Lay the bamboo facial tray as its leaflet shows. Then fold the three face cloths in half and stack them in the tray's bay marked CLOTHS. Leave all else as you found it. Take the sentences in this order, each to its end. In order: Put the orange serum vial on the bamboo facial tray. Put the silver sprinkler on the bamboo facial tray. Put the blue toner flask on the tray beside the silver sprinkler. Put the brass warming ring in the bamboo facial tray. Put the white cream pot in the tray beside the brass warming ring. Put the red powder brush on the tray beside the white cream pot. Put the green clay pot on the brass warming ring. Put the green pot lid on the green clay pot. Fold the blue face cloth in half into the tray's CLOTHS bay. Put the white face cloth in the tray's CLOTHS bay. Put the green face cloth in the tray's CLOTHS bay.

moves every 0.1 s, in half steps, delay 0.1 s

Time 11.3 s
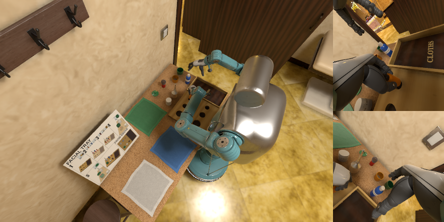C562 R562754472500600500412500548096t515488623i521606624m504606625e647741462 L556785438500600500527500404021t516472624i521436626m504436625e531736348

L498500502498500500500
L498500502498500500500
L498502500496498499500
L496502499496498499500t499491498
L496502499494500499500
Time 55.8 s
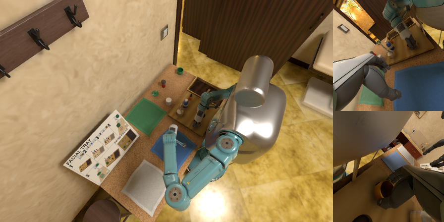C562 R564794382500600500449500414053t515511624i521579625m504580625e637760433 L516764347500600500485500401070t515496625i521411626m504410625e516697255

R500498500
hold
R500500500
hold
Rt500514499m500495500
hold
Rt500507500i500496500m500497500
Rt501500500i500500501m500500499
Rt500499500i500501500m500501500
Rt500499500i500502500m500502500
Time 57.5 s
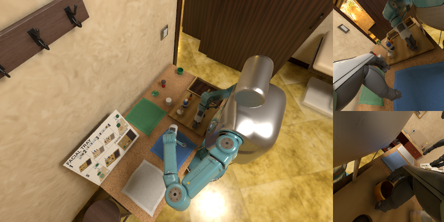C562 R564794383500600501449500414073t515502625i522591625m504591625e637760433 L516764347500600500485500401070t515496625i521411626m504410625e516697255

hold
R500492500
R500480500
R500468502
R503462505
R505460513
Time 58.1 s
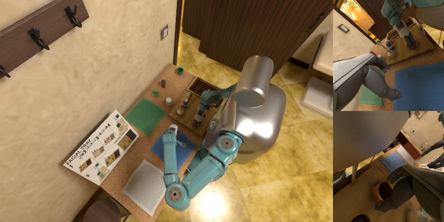C562 R564789383500600501449500414073t515502625i522591625m504591625e635760434 L516764347500600500485500401070t515496625i521411626m504410625e516697255

R510462529
R518474553
R526486575
R530492584e550466557
R529492586e552460554
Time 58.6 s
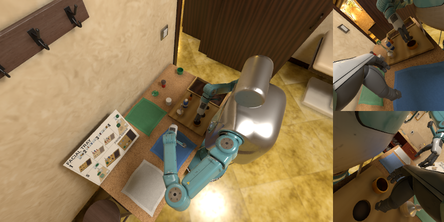C562 R569782396500600501449500414073t515502625i522591625m504591625e642755446 L516764347500600500485500401070t515496625i521411626m504410625e516697255

R529494586e550454553
R527494587498500500500e549450551
R521492588
R515490587500504500500t500502500i500499500m500499500
R504488589502508500500t500504500i500496500
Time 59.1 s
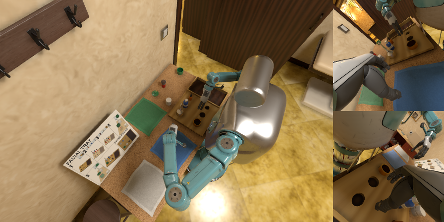C562 R575779419499600499449499414073t515502625i522591625m504591625e654741459 L516765347500600500485500401070t515496625i521411626m504410625e516697255

R496486589500510498500t500502500i500498500m500498500
R492484590500510498500t500502500i500497500
R490484588500510500500t500507500i499494500m500497500e502478519
R485484583502512500500t500501500i500498500m500499500
R476486575502512500500i500501500m500499500
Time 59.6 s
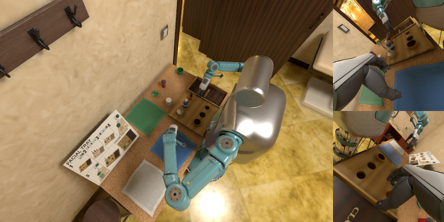C562 R574775443500600499441499419064t515508625i521585625m504588625e656734465 L516765347500600500485500401070t515496625i521411626m504410625e516698255

R454490554500512500500
R432494531500512500500
R417496518500512498500
R412496511502514500500
R411496508502514500500
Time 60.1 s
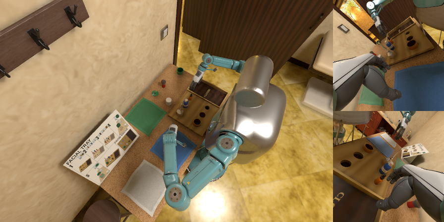C562 R558773454500600499432500427066t515506625i521587625m504588625e639738467 L516764347500600500485500401070t515496625i521411626m504410625e516697255

R409496506500512500500
R413498494500510500500
R418500481502508502500
R424504462502506502500
R431506447
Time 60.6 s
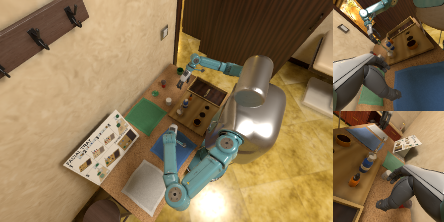C562 R535773452500600500425500433066t515506625i521587625m504588625e617741464 L516764347500600500485500401070t515496625i521411626m504410625e516697255

R433506439
R433506439t500499500i500501500
R433508439
R437512440
R449526451
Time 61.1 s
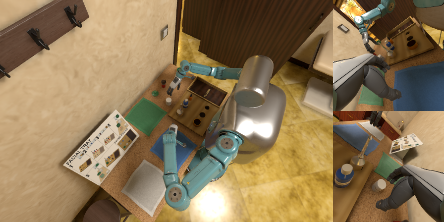C562 R517775436500600500425500434067t515506625i521588625m504588625e600742455 L516764347500600500485500401070t515496625i521411626m504410625e516697255

R464542466i500499500
R481556484
R493564494
R500558498
R502548500
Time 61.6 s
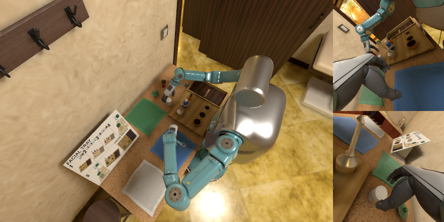C562 R510788430500600500425500434067t515506625i521587625m504588625e597745448 L516764347500600500485500401070t515496625i521411626m504410625e516697255

R500536500t500501500
R500526500
R500514500
hold
hold
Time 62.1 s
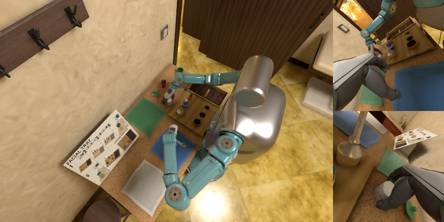C562 R510795430500600500425500434066t515506625i521587625m504588625e597746447 L516764347500600500485500401070t515496625i521411626m504410625e516697255

R500500500
Rt500502500i500496500m500497500
Rt500508500i500491500m500492500
Rt500511500i500487500m500488500
Rt500511500i500488500m500488500
Rt500510500i500495500m500495500
Rt500503500i500496500m500495500
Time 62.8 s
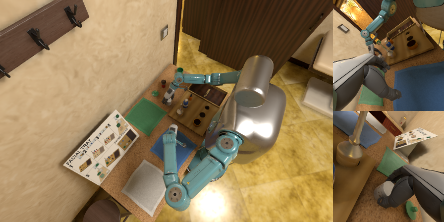C562 R510795430500600500425500434043t515516625i521574625m504575625e597746447 L516764347500600500485500401070t515496625i521411626m504410625e516697255

Ri500499500m500499500
Rt500506499i500494499m500497499
Rt501513497i499491498m500496498
Rt501514497
Rt501516497i499489498m500493499
Rt501515497
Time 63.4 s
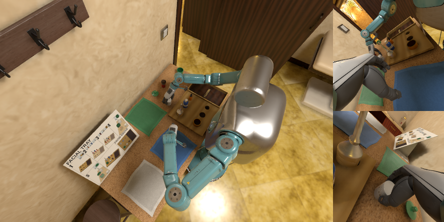C562 R510796430500600500425500434039t515519624i521573625m504574625e597746447 L516764347500600500485500401070t515496625i521411626m504410625e516697255

hold
Ri500489498
hold
R500498500
R500490500
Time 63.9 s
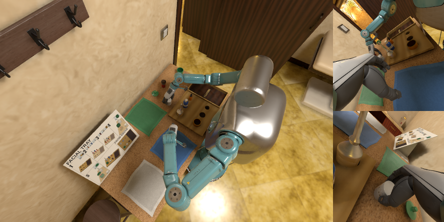C562 R510795430500600500425500434038t515518624i521572625m503573625e597746447 L516764347500600500485500401070t515496625i521411626m504410625e516697255

R500480500
R500466500
R500456500
R503448505
R508446510
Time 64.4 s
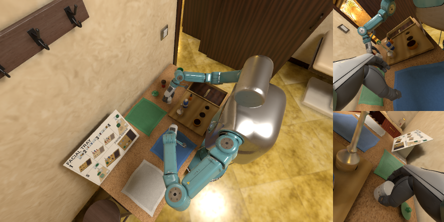C562 R510788430500600500425500434038t515518624i521572625m503573625e597745449 L516764347500600500485500401070t515496625i521411626m504410625e516697255

R525458530
R543476550
R557490563
R560494567
R559496569
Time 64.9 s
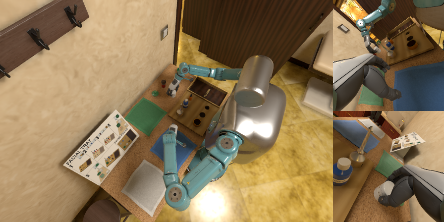C562 R522780443499600500425499434038t515518624i521572625m503573625e608743458 L516764347500600500485500401070t515496625i521411626m504410625e516697255

R559496569e552494525
R560496567
R560496565
R564496558500498498500
R568496545500496498500
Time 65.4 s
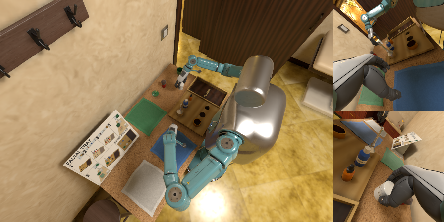C562 R538779461500600500425500434038t515518624i521572625m503573625e623740465 L516765347500600500485500401070t515496625i521411626m504410625e516697255

R576498518500494500500
R585500495500490500500
R589500484500490498500
R589500484500490498500
R588500481500490500500
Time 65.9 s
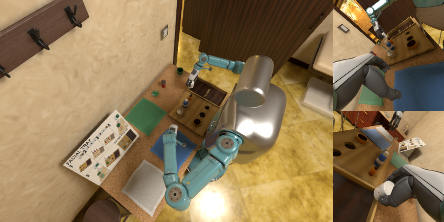C562 R561778461500600500431500428038t515518624i521572625m503573625e644736467 L516765347500600500485500401070t515496625i521411626m504410625e516697255

R583500474500488500500
R566500456498486500500
R545502438498486498500
R532504423500486498500
R526504415500484500500
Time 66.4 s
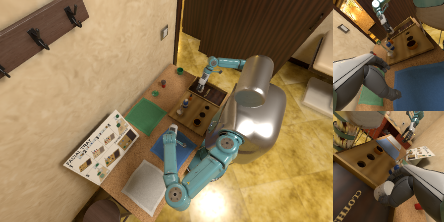C562 R576779447500600500440500420038t515518624i521572625m503573625e659731466 L516765347500600500485500401070t515496625i521411626m504410625e516697255

R522504411498484500500
R520504412498486500500e502524480
R510504412500490500500
R500506410500494500500
R492506409
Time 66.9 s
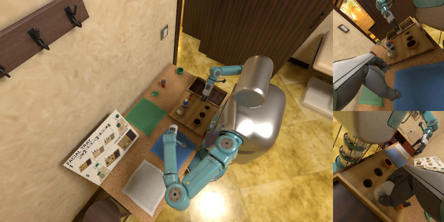C562 R580780423500600500449500414038t515518624i521572625m503573625e659738460 L516764347500600500485500401070t515496625i521411626m504410625e516698255

R489508412
R490508420t500515497m501495498
R491510433
R494516450e488532461
R495522466
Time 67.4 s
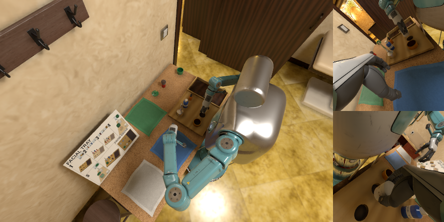C562 R578783404500600500449500414039t515518624i521572625m504573625e653749450 L516764347500600500485500401070t515496625i521411626m504410625e516698255

R496522479
R498520489
hold
hold
R500500500
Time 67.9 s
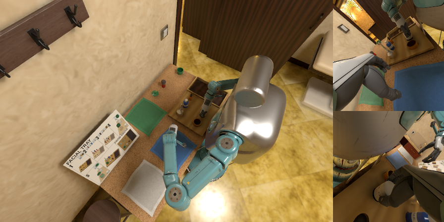C562 R577788401500600500449500414039t515518624i521572625m504573625e653751447 L516764347500600500485500401070t515496625i521411626m504410625e516697255

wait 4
R500500500
R498502498
R498506498
R498506500
R500508500
R500510500t502516498
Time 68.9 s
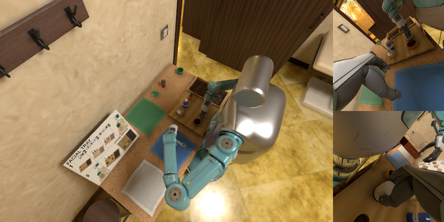C562 R577789401500600500449500414039t515518624i521572625m504573625e653751447 L516764347500600500485500401070t515496625i521411626m504410625e516697255

R500510500
R500510500
R500510500
R500512500
R500510500
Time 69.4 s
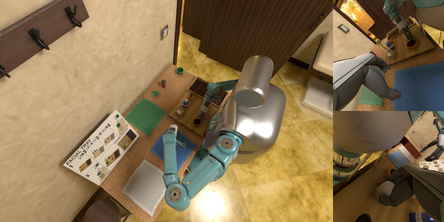C562 R577792401500600500449500414039t515518625i521572625m504573625e653751446 L516764347500600500485500401070t515496625i521411626m504410625e516697255

R500510500
R500508500
R500506500
R500506500
R500500500
hold
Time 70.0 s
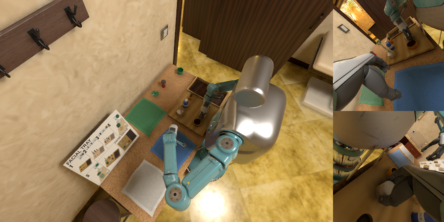C562 R577794401500600500449500414039t515518625i521571625m504572625e653751446 L516764347500600500485500401070t515496625i521411626m504410625e516697255

R500500500
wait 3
Rt501512498i499492499m500496500
Rt500504500i500497500m500499500
Rt500499500i500501500m500501500
Rt500499500
R502502500t500498500i500502500m500502500
Rt500498500i500502500m500502500
Rt500495500i500507500m500506500
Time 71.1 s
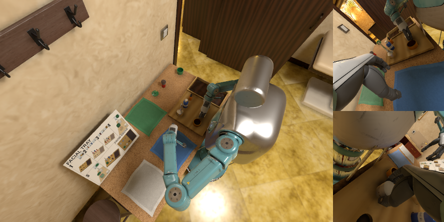C562 R577794401500600500449500414042t515516625i521573625m504574625e653751446 L516764347500600500485500401070t515496625i521411626m504410625e516697255

Rt500493500i500510500m500509500
hold
hold
hold
hold
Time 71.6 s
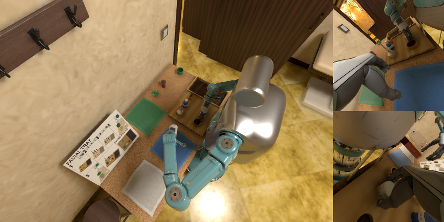C562 R577794401500600500449500414060t515509625i522584625m504584625e654751446 L516764347500600500485500401070t515496625i521411626m504410625e516697255

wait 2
R500490500t500501500
R500478500
R500466500
R500458502
R500454512
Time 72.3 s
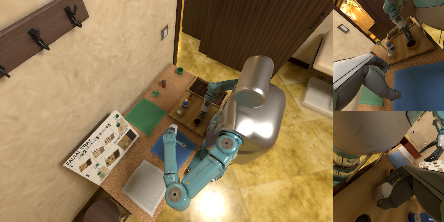C562 R577788401500600500449500414059t515509625i522584625m504584625e652751448 L516764347500600500485500401070t515496625i521411626m504410625e516697255

R503456527
R506468552
R505480577e520460543
R506488591
R505492593500502498500
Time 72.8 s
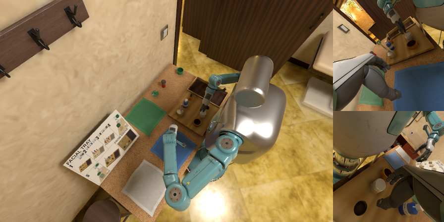C562 R578780411500600500449500414059t515509625i522584625m504584625e654745455 L516764347500600500485500401070t515496625i521411626m504410625e516697255

R497490593500508500500
R487488591500516500500
R477488591500520500500
R471486590502524500500e493488513
R469486590502524500500
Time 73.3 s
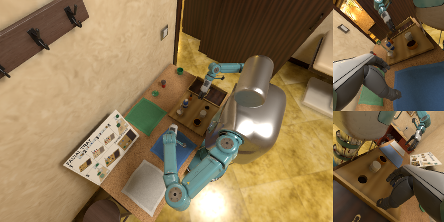C562 R576777436500600499441499419059t515509625i522584625m504584625e658734464 L516764347500600500485500401070t515496625i521411626m504410625e516697255

R469486583500526498500t500499500i500501500m500501500
R455488570500528498500
R439492557502532500500i500502500m500502500
R426496542502536500500
R419496535502538500500t500498500
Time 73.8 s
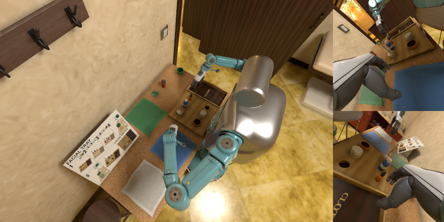C562 R565773457500600500422500437061t515509625i522585625m504585625e651734467 L516764347500600500485500401070t515496625i521411626m504410625e516697255

R416496530502538500500m500501500
R414496529502538500500i500502500m500502500
R413498527500538502500
R413498527500538502500t500499500
R412498523502534500500
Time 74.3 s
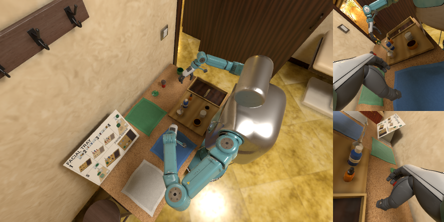C562 R540772466501600499404500471065t515507625i522587625m504587625e628740466 L516764347499600500485500401070t515496625i521411626m504410625e516697255

R409500518502528500500
R405502513502522500500
R406502511502520502500t500499500m500501500
R406500511502520502500
R408502512502520500500
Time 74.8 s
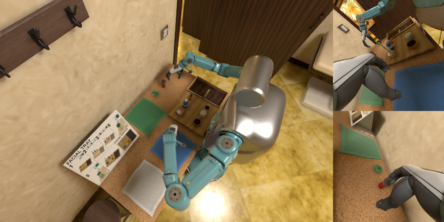C562 R515772471500600500400500495066t515506625i522587625m504588625e605739461 L516764347500600500485500401070t515496625i521411626m504410625e516697255

R423510509502518500500
R442518506502514502500
R467528503
R484534501
R494534501
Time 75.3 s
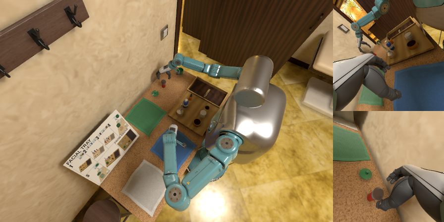C562 R499777473500600500400500507067t515506625i522587625m504588625e592736456 L516764347500600500485500401070t515496625i521411626m504410625e516697255

R498526500500500500500
R500514500
hold
hold
hold
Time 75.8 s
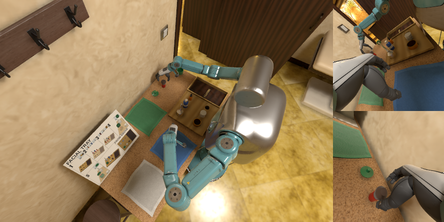C562 R499781473500600500400500506067t515506625i522587625m504588625e592736455 L516764347500600500485500401070t515496625i521411626m504410625e516697255

hold
R502504500
R502508500
R502514500
R502516500
R502522500t500502500i499498500m500499500
R500526500t500500499i499499500
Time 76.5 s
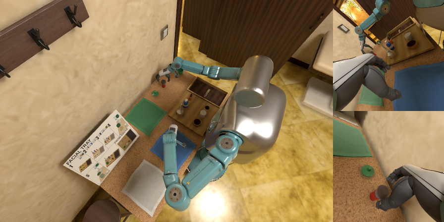C562 R499784473500600500400500507066t515506625i522587625m504588625e592737454 L516764347500600500485500401070t515496625i521411626m504410625e516697255

R500530500t500501500i500498500
R500532500t500506500i500495500m500497500
R500530500t500502500i500499500m500499500
R500526500t500506500i500497500m500498500
R500524500500502500500t500498500i500502500
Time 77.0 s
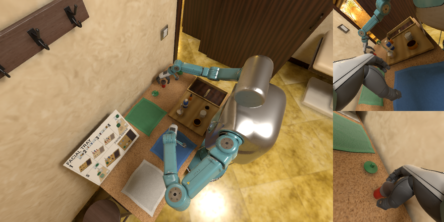C562 R499792473500600500400500506060t515510625i521584625m504586625e591738452 L516764347500600500485500401070t515496625i521411626m504410625e516697255

R500520500
R500514500
R500510500
hold
hold
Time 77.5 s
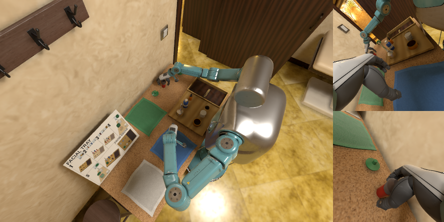C562 R499796473500600500400500507061t515509625i521585625m504585625e591739451 L516764347500600500485500401070t515496625i521411626m504410625e516697255

hold
Rt500504500i500495500m500494500
Rt500510500i500489500m500489500
Rt500511500i500488500m500488500
Rt500510500i500488500m500488500
Rt500510500i500489500m500489500
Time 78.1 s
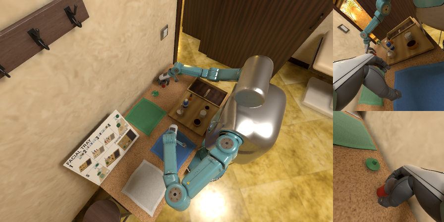C562 R499796473500600500400500507039t515519625i521573626m504573625e591739451 L516764347500600500485500401070t515496625i521411626m504410625e516697255

Rt500510500i500494500m500495500
Rt500504500i500495500m500495500
Rt500502499m500499499
Rt501506498i500494498m500497499
Rt501512496i500492497m500496498
Rt501514497i500492498
